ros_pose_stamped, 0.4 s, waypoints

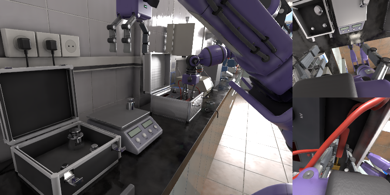R 482 -362 97, 0 0 -100, -100 0 0, 23. L 514 215 383, 0 0 -100, 0 -100 0, 128. Camera 179 680 390, 50 -83 -27, -85 -52 4
right_pose: {position: {x: 0.4824, y: -0.3618, z: 0.0968}, orientation: {x: -0.707, y: 0.707, z: -0.001, w: 0.001}}
right_gripper: {position: 0.0234}
left_pose: {position: {x: 0.5142, y: 0.2148, z: 0.3826}, orientation: {x: 1.000, y: 0.001, z: 0.000, w: 0.000}}
left_gripper: {position: 0.1280}

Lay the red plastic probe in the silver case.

right_pose: {position: {x: 0.4825, y: -0.3619, z: 0.0968}, orientation: {x: -0.707, y: 0.708, z: -0.001, w: 0.001}}
right_gripper: {position: 0.0395}
left_pose: {position: {x: 0.5142, y: 0.2147, z: 0.3826}, orientation: {x: 1.000, y: 0.001, z: 0.000, w: 0.000}}
